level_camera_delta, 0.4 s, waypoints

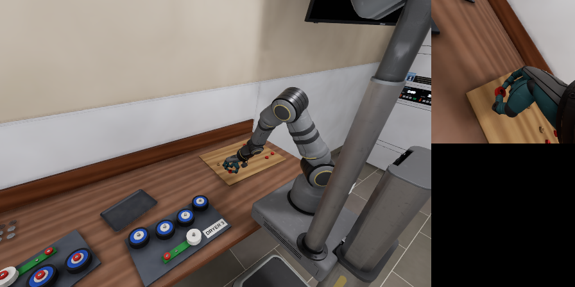R 94 659 817, 0 100 0, -84 0 54, 8, tips 15 24 90, 15 53 92, 5 36 56. Base. Camera 1540, 1 51 86, 100 -3 0

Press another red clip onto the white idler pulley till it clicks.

R452486396499482500492t500504498i501494497m500500498 B500500500
